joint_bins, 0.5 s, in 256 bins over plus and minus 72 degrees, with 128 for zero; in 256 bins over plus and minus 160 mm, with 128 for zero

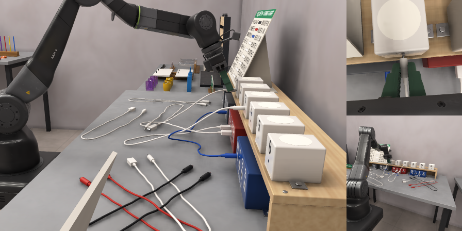R joints -23 42 58 -13 56 28, 733 178 137, 45 0 -89, 0 -100 0, 11. Torso joints 299. Base. Camera 642 -938 362, -8 96 -28, 100 9 1

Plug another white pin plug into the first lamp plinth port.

128 128 128 128 128 128 19 128 128 128 128
